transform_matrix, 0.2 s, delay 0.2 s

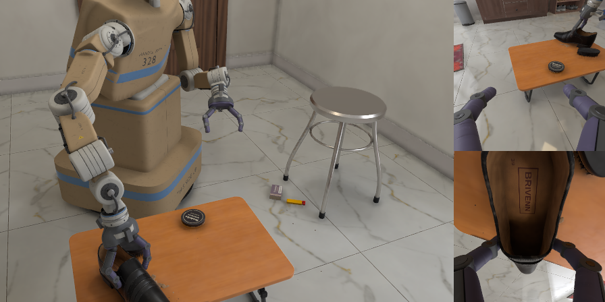R 412 -711 314, 25 -11 -96, 39 92 0, 62, tips 0 -44 146, 0 35 146. L 449 -128 434, 40 -81 -44, -90 -44 0, 97, tips 0 57 146, 0 -57 147. Camera 822 -1310 1089, -25 82 -51, 95 31 4
right matrix: -0.885 0.391 0.254 0.412 0.376 0.920 -0.106 -0.711 -0.276 0.002 -0.961 0.314; gripper: 0.062; thumb: 0.000 -0.044 0.146; index: 0.000 0.035 0.146
left matrix: 0.190 -0.898 0.396 0.449 -0.393 -0.439 -0.808 -0.128 0.900 -0.002 -0.436 0.434; gripper: 0.097; thumb: 0.000 0.057 0.146; index: 0.000 -0.057 0.147

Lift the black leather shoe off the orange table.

right matrix: -0.884 0.391 0.254 0.413 0.376 0.920 -0.107 -0.710 -0.276 0.001 -0.961 0.347; gripper: 0.047; thumb: 0.000 -0.014 0.139; index: 0.000 -0.006 0.130
left matrix: 0.193 -0.896 0.399 0.458 -0.396 -0.443 -0.804 -0.130 0.898 -0.002 -0.441 0.419; gripper: 0.098; index: 0.000 -0.057 0.146
